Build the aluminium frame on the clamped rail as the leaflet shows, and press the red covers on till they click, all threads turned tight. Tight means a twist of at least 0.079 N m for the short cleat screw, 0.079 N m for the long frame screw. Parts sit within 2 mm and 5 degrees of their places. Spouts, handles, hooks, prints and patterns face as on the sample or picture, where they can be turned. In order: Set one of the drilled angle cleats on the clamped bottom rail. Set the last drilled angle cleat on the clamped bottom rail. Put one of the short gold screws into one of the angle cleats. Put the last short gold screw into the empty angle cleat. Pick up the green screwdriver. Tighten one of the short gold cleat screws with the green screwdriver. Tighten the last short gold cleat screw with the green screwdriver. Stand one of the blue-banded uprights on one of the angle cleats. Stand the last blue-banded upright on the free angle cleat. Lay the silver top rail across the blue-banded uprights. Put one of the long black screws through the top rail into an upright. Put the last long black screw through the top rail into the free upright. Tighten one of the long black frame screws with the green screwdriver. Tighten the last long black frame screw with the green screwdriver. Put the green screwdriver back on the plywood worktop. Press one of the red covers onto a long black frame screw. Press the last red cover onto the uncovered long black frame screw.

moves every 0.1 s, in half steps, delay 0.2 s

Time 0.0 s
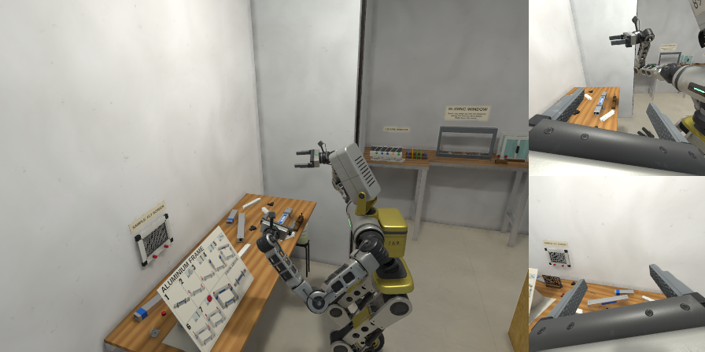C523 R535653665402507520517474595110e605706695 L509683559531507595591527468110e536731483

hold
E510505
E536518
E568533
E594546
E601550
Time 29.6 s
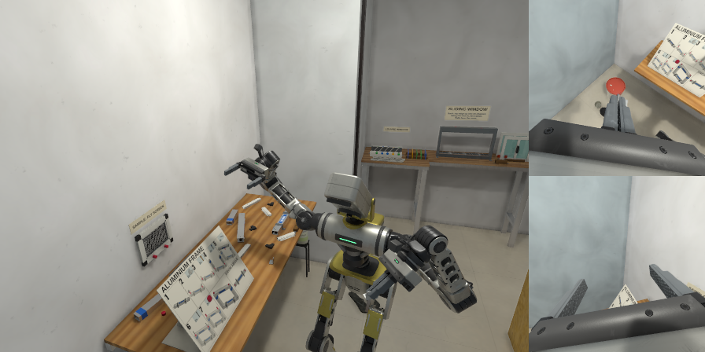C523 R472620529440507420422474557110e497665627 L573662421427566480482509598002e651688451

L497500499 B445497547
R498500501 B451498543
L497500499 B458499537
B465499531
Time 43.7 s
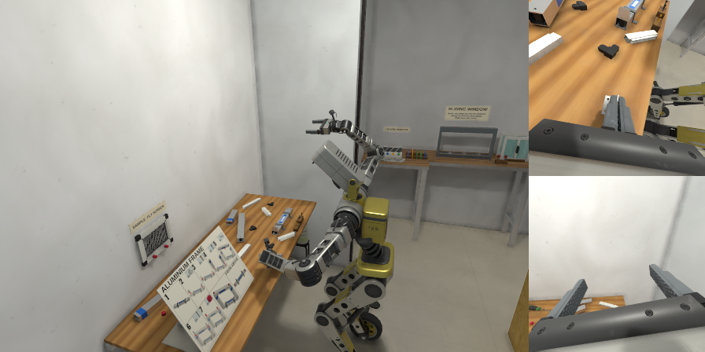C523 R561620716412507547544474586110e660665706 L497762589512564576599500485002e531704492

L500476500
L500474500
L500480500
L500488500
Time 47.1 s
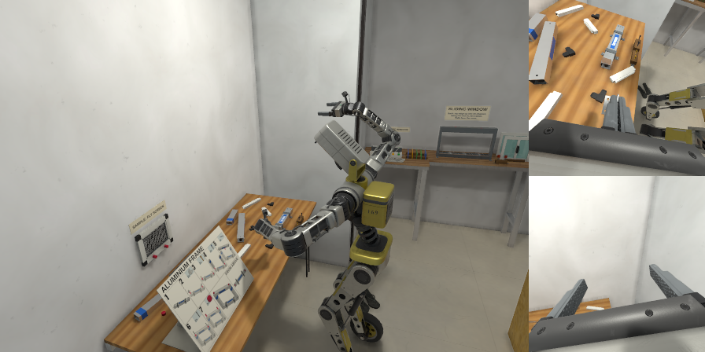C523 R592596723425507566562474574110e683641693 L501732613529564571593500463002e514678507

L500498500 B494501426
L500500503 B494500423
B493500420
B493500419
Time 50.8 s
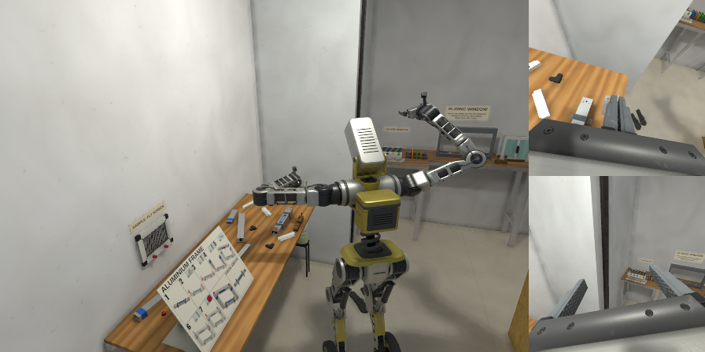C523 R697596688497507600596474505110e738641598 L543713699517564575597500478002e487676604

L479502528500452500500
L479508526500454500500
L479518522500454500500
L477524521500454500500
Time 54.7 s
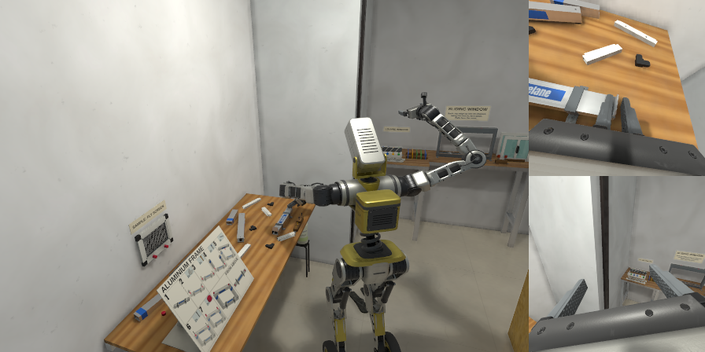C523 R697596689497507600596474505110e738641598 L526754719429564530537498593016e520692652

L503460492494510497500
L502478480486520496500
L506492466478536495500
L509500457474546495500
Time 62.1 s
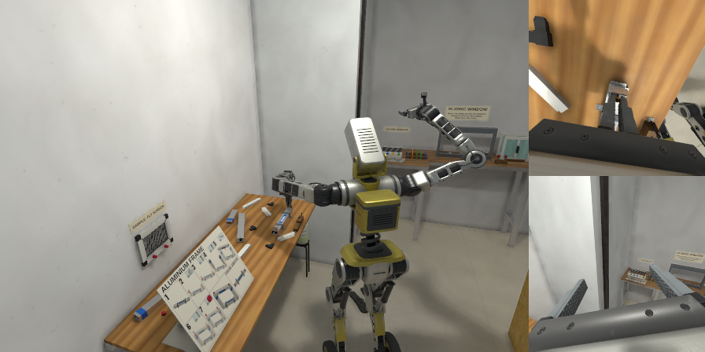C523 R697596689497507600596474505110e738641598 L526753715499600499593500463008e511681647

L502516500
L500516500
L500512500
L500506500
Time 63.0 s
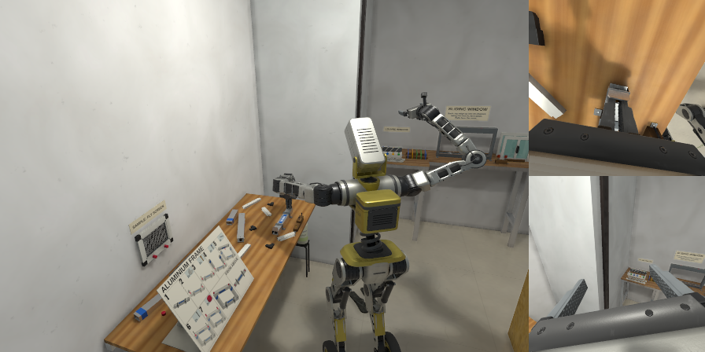C523 R697596688497507600596474505110e738641598 L526757715499600499593500463013e512683648

hold
L502496500
L502486500
L500468500
L500452500
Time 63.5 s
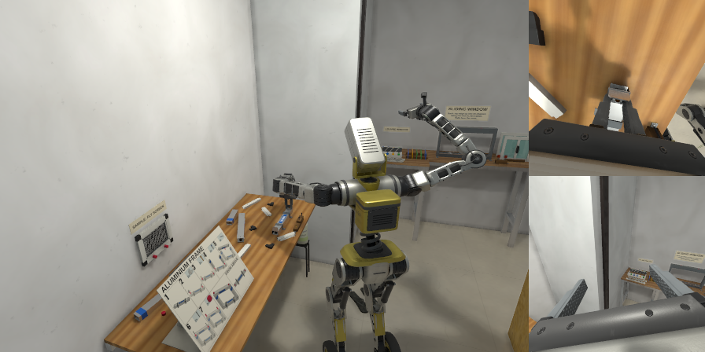C523 R697596689497507600596474505110e738641598 L526756715499600499593500463022e512682648

L501448492500502500503
L503456478500504502500
L506466454500506502500
L509474429500510504500
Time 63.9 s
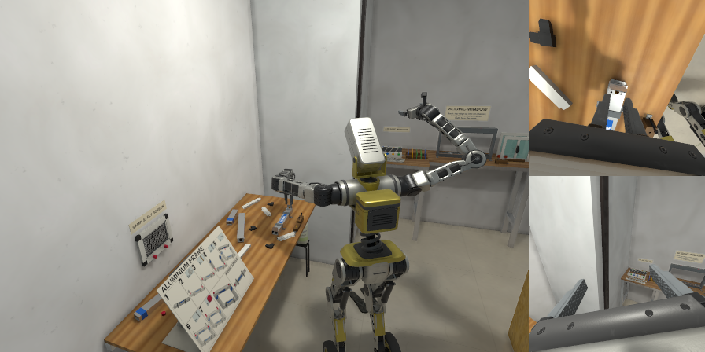C523 R697596689497507600596474505110e738641598 L526747714499600499593500462025e509678645

L509478410498512504500
L512484401498514502500e450484433
L514492397500514500500e458486428
L515502395498514500500
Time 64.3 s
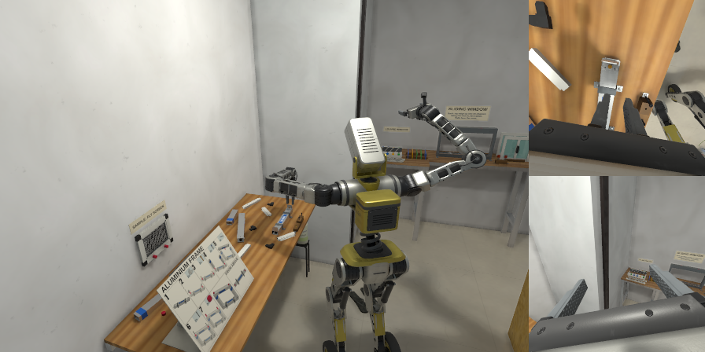C523 R697596689497507600596474505110e738641598 L529741695496600499589503454025e498674632

L514510397498514498500
L514518399500514496500
L513524411501512494500
L511526429501508494500
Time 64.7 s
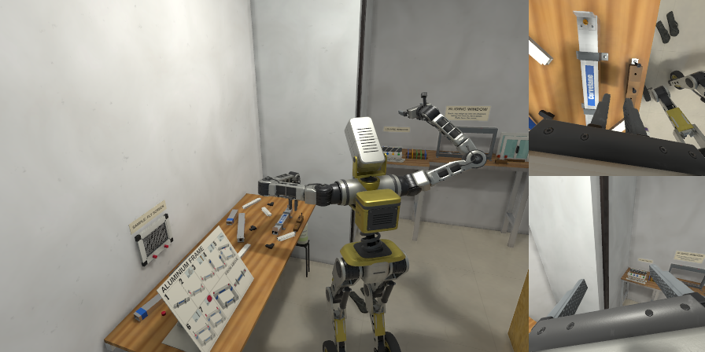C523 R697596689497507600596474505110e738641598 L532743672497600500583502445025e490674616

L507528455498506496500
L503526478
L501518494
L500508500500500500500
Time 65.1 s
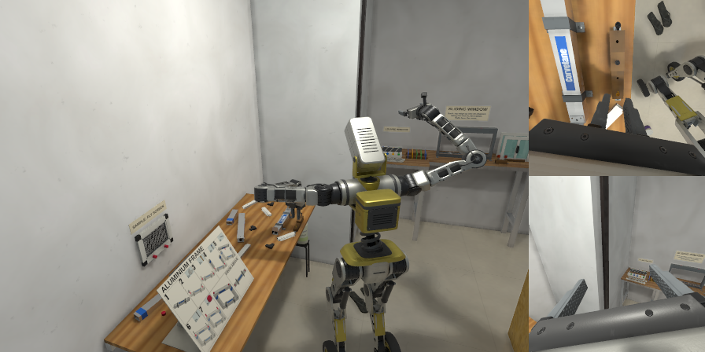C523 R697596688497507600596474505110e738641598 L533748662500600500581500441025e488676608

hold
hold
L500510500
L500522500
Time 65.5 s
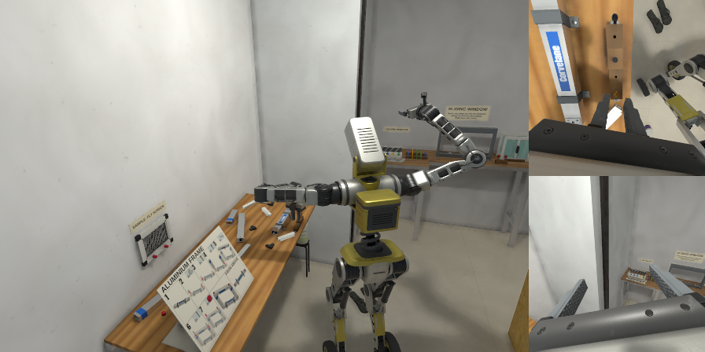C523 R697596689497507600596474505110e738641598 L533749662500600500581500441025e488676608

L500530500
L500534500
L500530500
L500522500
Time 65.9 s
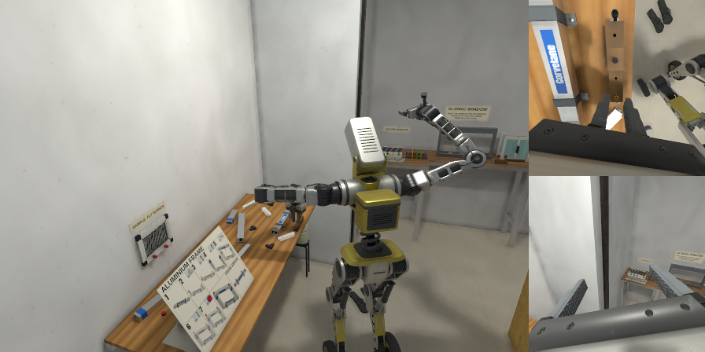C523 R697596689497507600596474505110e738641598 L534754662500600500581500441025e489678610

L500512500
hold
hold
L500500500500500500475
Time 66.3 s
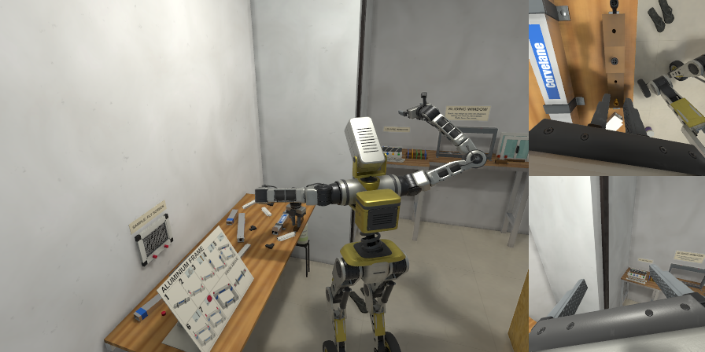C523 R697596689497507600596474505110e738641598 L533759662500600500581500441025e489679611

hold
hold
hold
hold
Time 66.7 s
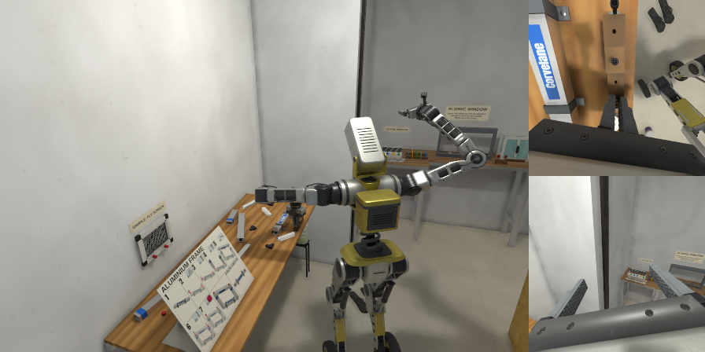C523 R697596689497507600596474505110e738641598 L533759662500600500581500441008e489679611

L500494500
L500486500
L500478500
L500472500
L500476500
L500484500
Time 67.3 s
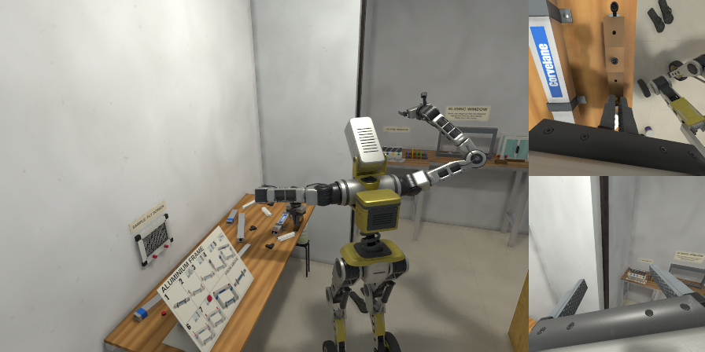C523 R697596689497507600596474505110e738641598 L534754662500600500581500441008e489678609

L500492500
L500496500
hold
hold
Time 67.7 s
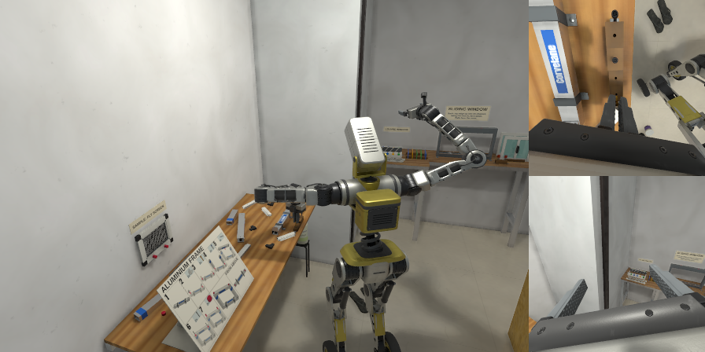C523 R697596689497507600596474505110e738641598 L533752661500600500581500441008e488677609

L496492500
L490486499500498500500
L470484494500492500500
L449488490500488500500
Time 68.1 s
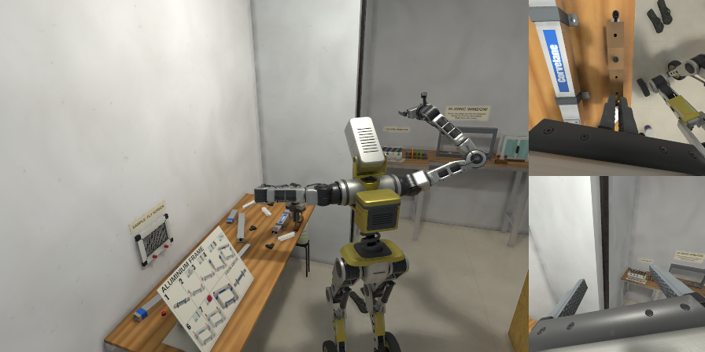C523 R697596689497507600596474505110e738641598 L532750661500600500581500442008e488677608

L427492485500484500500
L414492482498480500500
L412492481498478500500
L420496482500480500500
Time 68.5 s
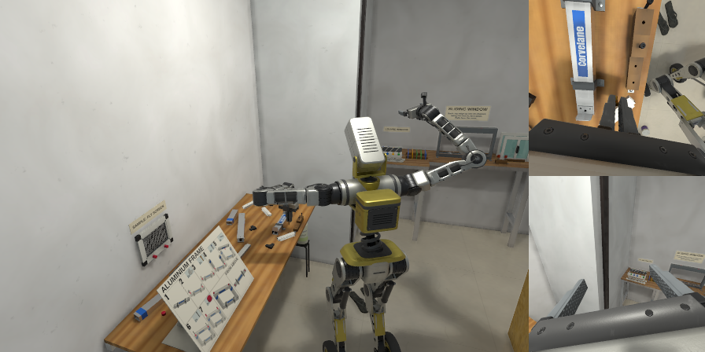C523 R697596689497507600596474505110e738641598 L518748658500600500587499452008e486675596

L435502486500486500500
L453506490498490500500
L474512495500494502500
L492516499
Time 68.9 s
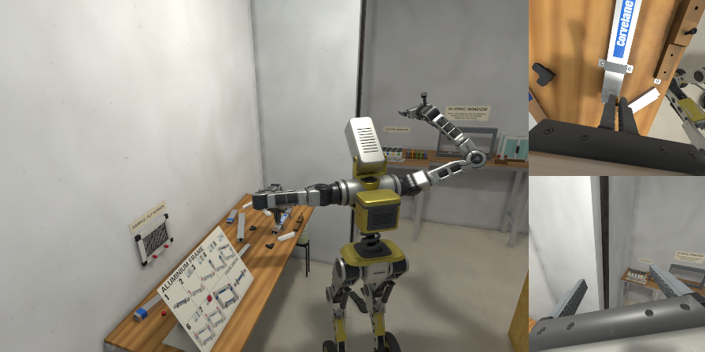C523 R697596688497507600596474505110e738641598 L503748655501600499593499463008e486675588

L500512500
hold
hold
hold
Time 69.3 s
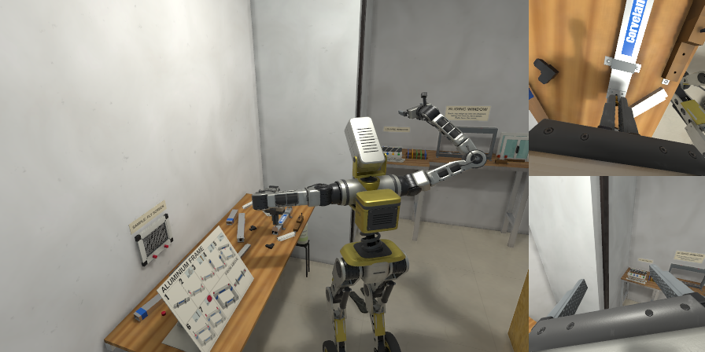C523 R697596689497507600596474505110e738641598 L502750655500600499593500463008e486675588

L500504500498500500500
L500510500
L500512500
L500512500
L500512498
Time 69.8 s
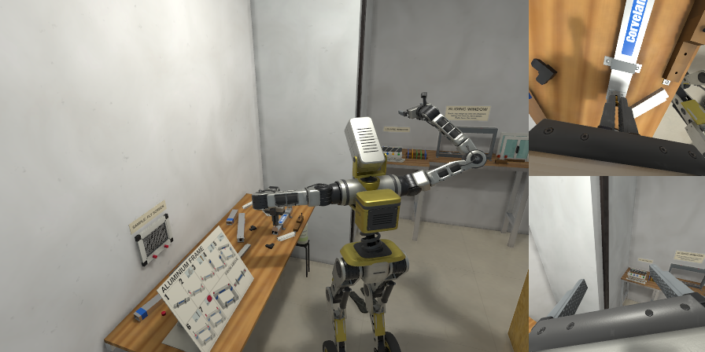C523 R697596689497507600596474505110e738641598 L502752655500600498593499463008e486675589

L500514500
L500516500
L500516500
L500514500
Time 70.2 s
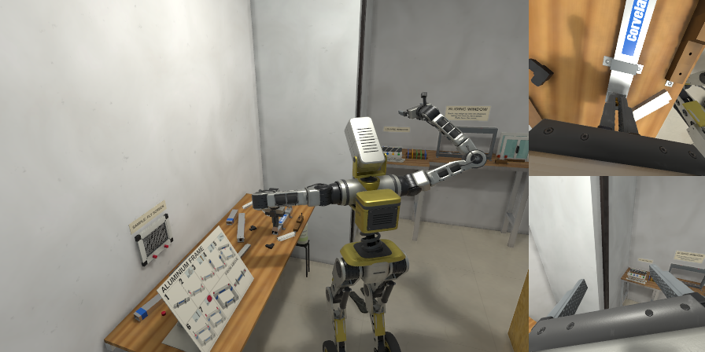C523 R697596689497507600596474505110e738641598 L502756655500600498593499463008e486676590

L500512500
hold
L500502500498500498500
hold
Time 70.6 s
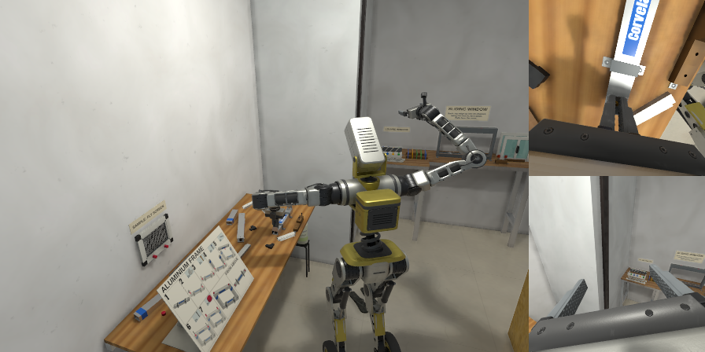C523 R697596688497507600596474505110e738641598 L502757655500600499593499463008e486676591

hold
L500502500500500500514
hold
hold
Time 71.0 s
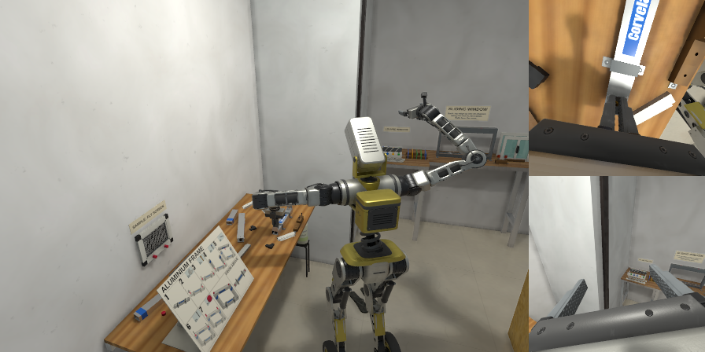C523 R697596688497507600596474505110e738641598 L502757655500600498593499463016e486676591

hold
hold
L500490500
L500476500
L500460500
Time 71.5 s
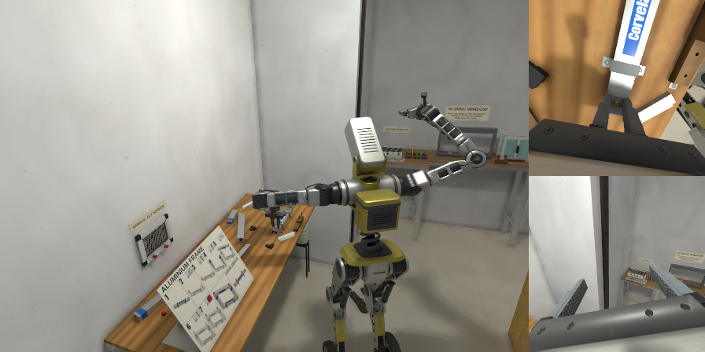C523 R697596689497507600596474505110e738641598 L502756655500600498593499463022e486676591

L502446502
L503438506506500497500
L504434515515500496500
L509424525525500495500
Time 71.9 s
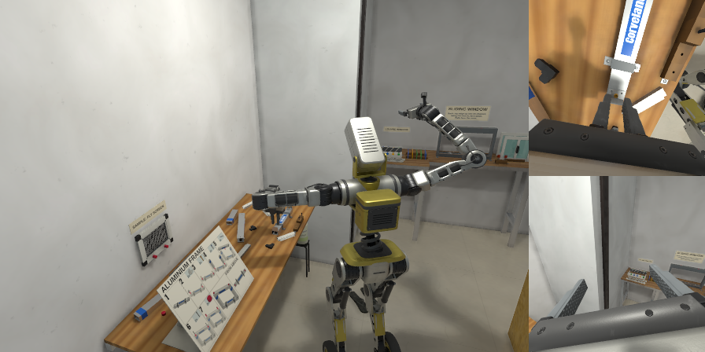C523 R697596689497507600596474505110e738641598 L503746656501600500593499463022e487674587

L514412532531500494500
L516406534535500492500
L516404536535500492500
L514404538535500492500
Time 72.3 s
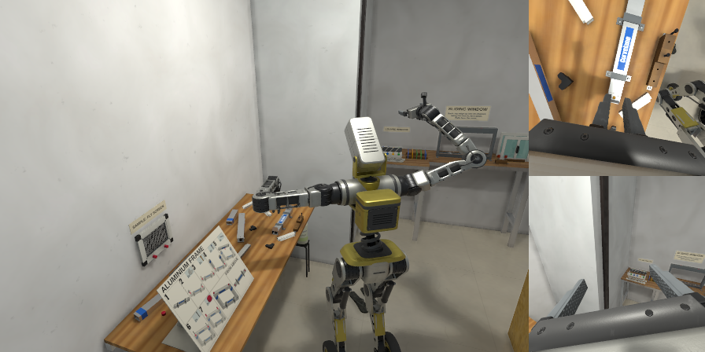C523 R697596689497507600596474505110e738641598 L506725663506596525593504463022e487673579

L514402538537500492500
L516402536537502492500e504508484
L516402534535502492500e501508490
L514402534535500492500e501504494
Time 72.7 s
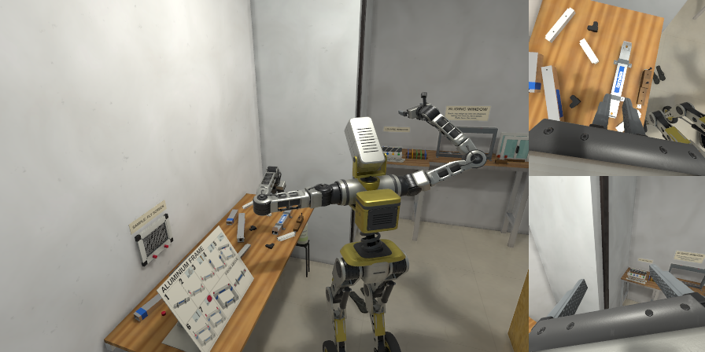C523 R697596688497507600596474505110e738641598 L509706670511587548593508464022e488674575

L514404534535500492500e502502500
L513414530531500492500e502502504
L509428525527500493500e501500506
L508452517519500496500e502502504
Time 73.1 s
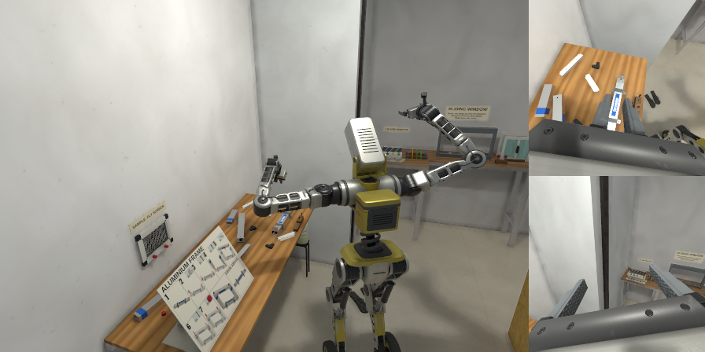C523 R697596688497507600596474505110e738641598 L512683678516570570594511467022e488674575

L505472511510500497500
L502486504
L500496502502500500500
hold
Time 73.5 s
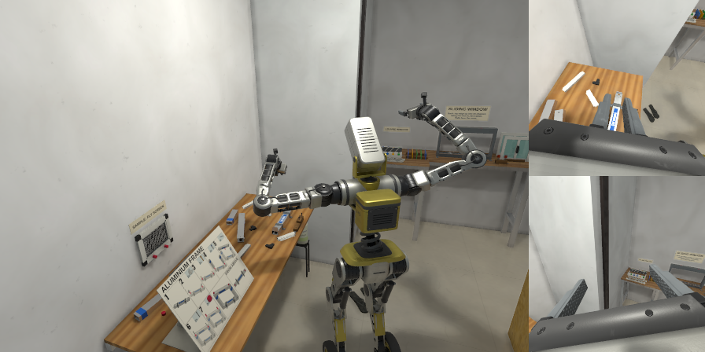C523 R697596689497507600596474505110e738641598 L513677680517565574594512468022e488674576

hold
hold
B500500505
B500500514
B500500525
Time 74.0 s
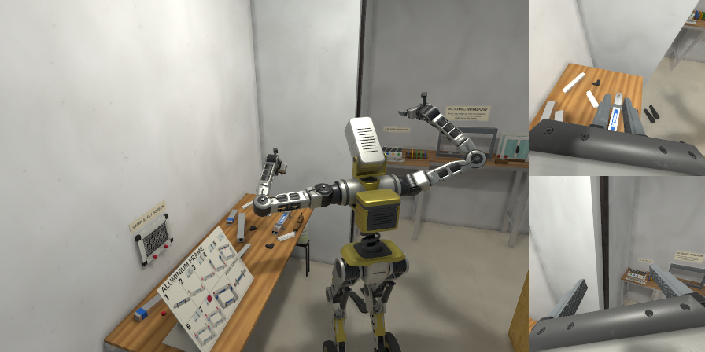C523 R697596689496507600596474505110e738641598 L512678679517564575594513468022e488674575

R498500502 B500500534
L498500498 B500500543
B500500552
B500500559
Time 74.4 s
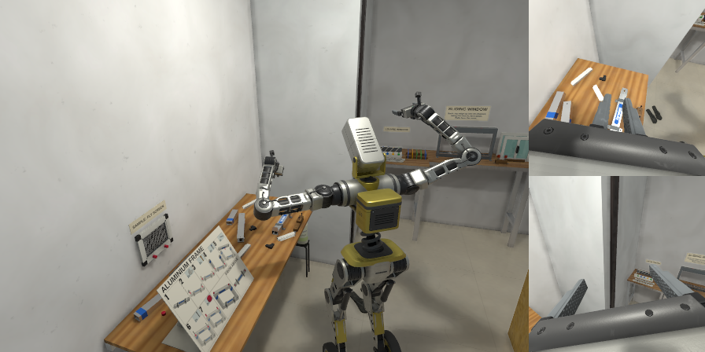C523 R684596698485507599595474517110e736641610 L502678666508564576597513479022e490674562

R498500499 B500500565
B500500571
B500500575
L499500497 B500500578
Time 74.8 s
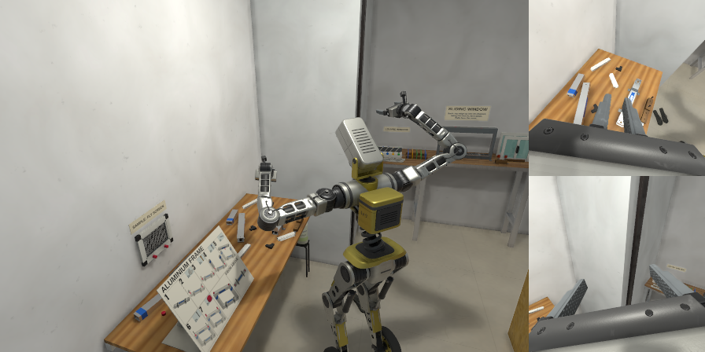C523 R659596709465507593590474536110e729641633 L488678641492564576599513500022e497675538

B500500580
R500500500 B500500580
B500500579
B500500577
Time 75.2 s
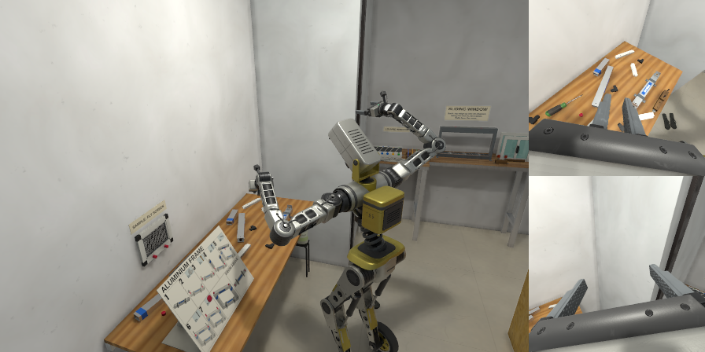C523 R629596715444507582579474556110e715641658 L479678607474564572596513523022e512675510

B500500573
B500500568
B500500563
L500500503 B500500556
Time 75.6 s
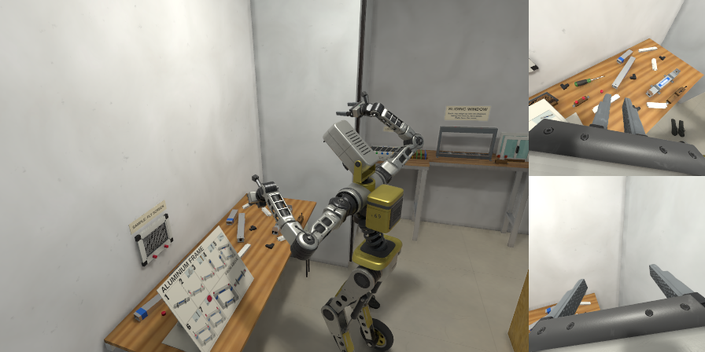C523 R600596715427507568565474572110e696641678 L478678577459564565589513544022e532675489

B500500548
B500500539
R503500501 B500500530
B500500520
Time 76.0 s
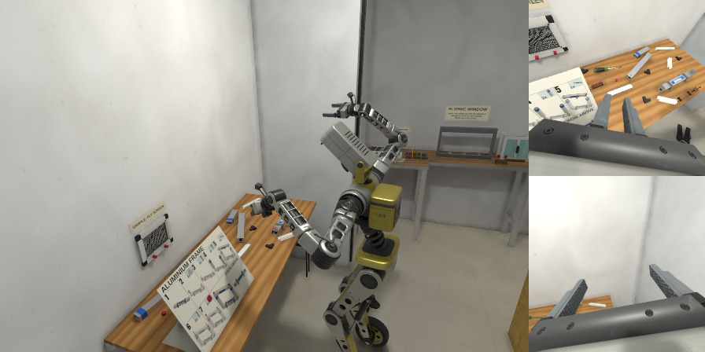C523 R584596711419507558555474579110e682641689 L480678559451564559583513555022e548675477

L499500503 B500500510
R501500502 B505500503
B517500501
B532500501
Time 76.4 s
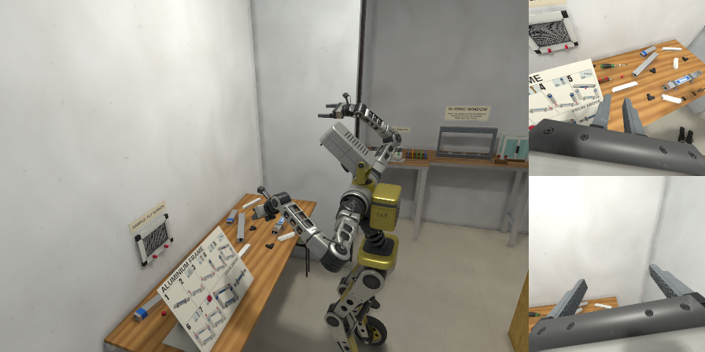C523 R579596711417507555552474582110e677641692 L480677555449564557580513558022e551674475

B545500502
B554500503
B556500504
B553500503
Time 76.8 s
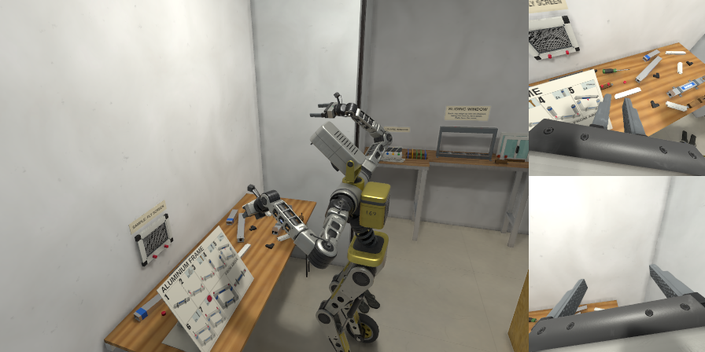C523 R563596719416507554551474582110e661641700 L465678562448564557580513558022e536674483

B545500502
B532500502
R505498497 B516500501
L505498497 B504500496
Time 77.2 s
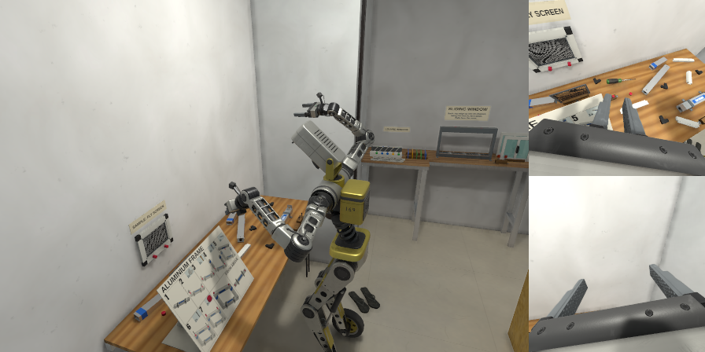C523 R543596728416507554551474582110e642641710 L447678571448565556580513559022e519674492

B500500483
B501500468
R499502503 L498502505 B504500453
B506500442
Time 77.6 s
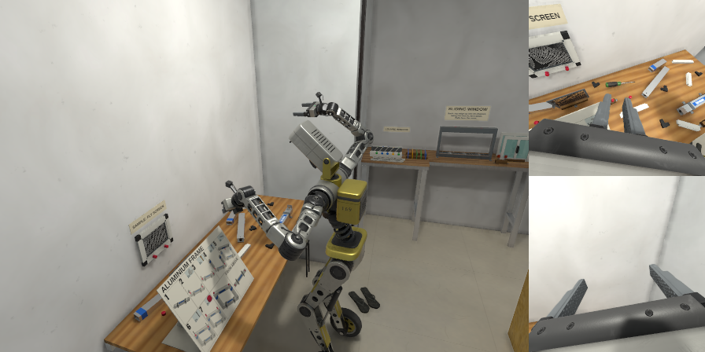C523 R549596730419507558555474580110e646641708 L445678578451564559582513555022e513674495

R503500501 L499500503 B507500434
B507500431
B506500432
B506500436
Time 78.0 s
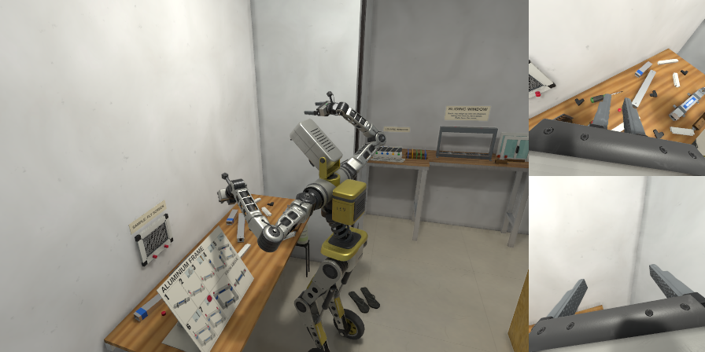C523 R572596736431507572569474568110e663641695 L440678607463564567592513538022e491674513

B505499445
B504499457
B502500472
R498500499 L500498497 B501500488
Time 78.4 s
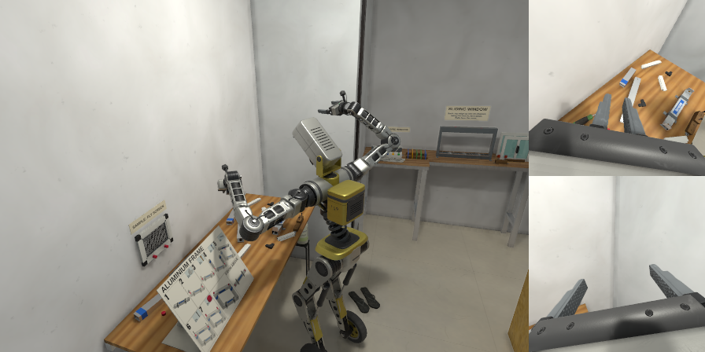C523 R592596737444507583579474555110e675641682 L440678632475564572597513522022e474674531

R496500499 L499500494
hold
hold
hold
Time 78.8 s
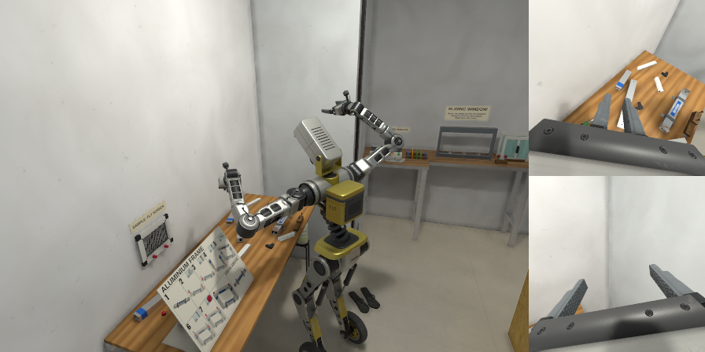C523 R594596737446507584580474554110e676641680 L441678635476564573597513520022e473674533

L500490500
L500478500500500500524
L496474502497500500500
L490480503492502501500
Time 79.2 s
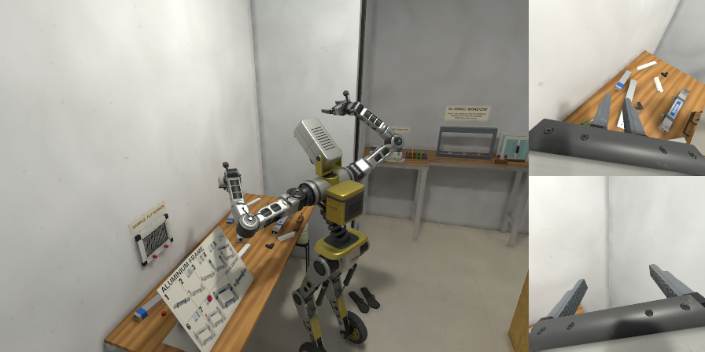C523 R594596737446507584580474554110e676641680 L441675635476564573597513520030e472674534

L482508504484504501500
L475536506476506502500
L467558510470506502500
L463566512466506501500
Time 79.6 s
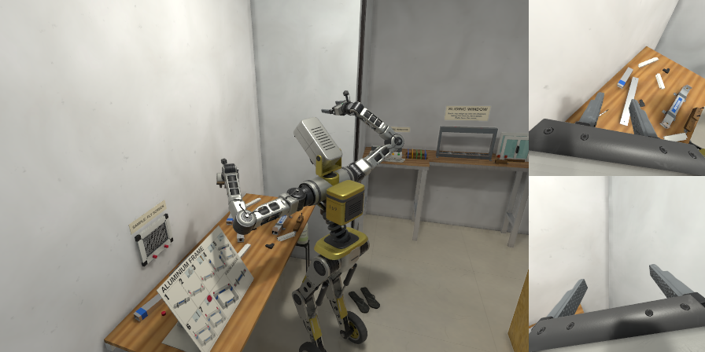C523 R595596737446507584580474554110e676641680 L436678636478574564598516515046e468672539

L463570509463508502500
L464568505465508503500
L467566500465508503500
L470564497464510505500
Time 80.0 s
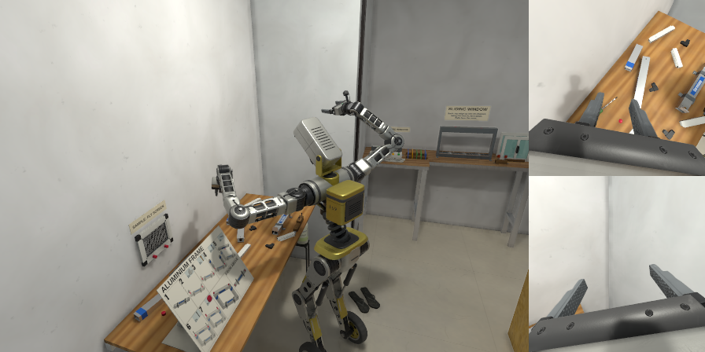C523 R595596737446507584580474554110e676641680 L428693637480588543598520504046e462670548

L471562495464510505500
L472560494465510503500
L476558492466510504500
L480558487466510504500e488498539
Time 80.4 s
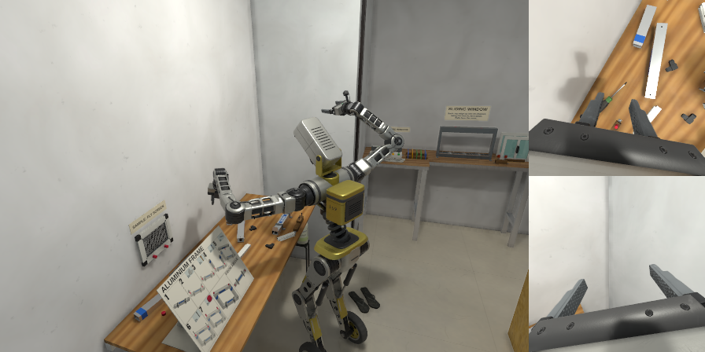C523 R595596737446507584580474554110e676641680 L422707636480596520597522491046e457670558

L479556484465510506500e489498537
L479554484465512506500
L481554485465512503500
L482552484465510503500
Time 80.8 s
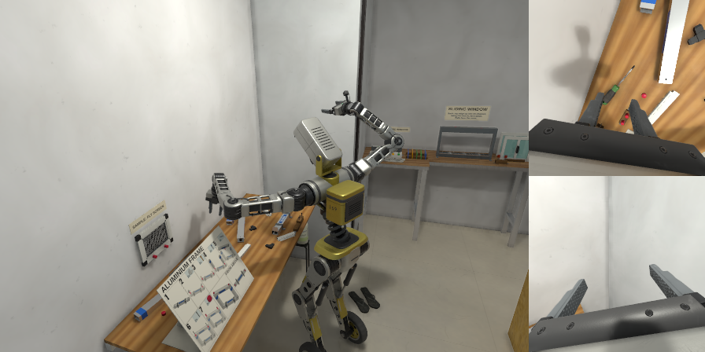C523 R595596737446507584580474554110e676641680 L418719633477597496595521477046e455671566

L482552484465512506500
L482552484465512506500
L483550482465512506500
L483550482467512507500
